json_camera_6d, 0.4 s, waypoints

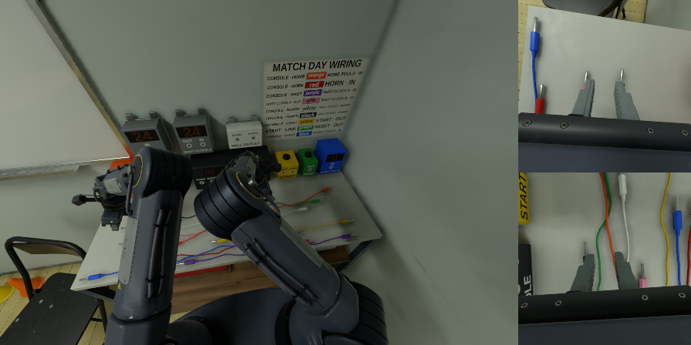R 48 94 776, 41 56 72, 22 71 -67, 26. L -525 188 685, -41 69 59, -22 -71 67, 26. Base. Camera 725, 0 -69 -72
{"right": {"position": [0.048, 0.094, 0.776], "rotation": [0.882, -0.439, -0.169, 0.222, 0.706, -0.673], "gripper": 0.026}, "left": {"position": [-0.525, 0.188, 0.685], "rotation": [-0.885, -0.148, -0.442, -0.218, -0.707, 0.672], "gripper": 0.026}, "base": [0.000, 0.000, 0.000]}

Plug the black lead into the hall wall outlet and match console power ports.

{"right": {"position": [0.027, 0.086, 0.819], "rotation": [0.883, -0.441, -0.159, 0.231, 0.705, -0.671], "gripper": 0.026}, "left": {"position": [-0.517, 0.177, 0.731], "rotation": [-0.885, -0.149, -0.441, -0.218, -0.706, 0.674], "gripper": 0.026}, "base": [0.000, 0.000, 0.000]}
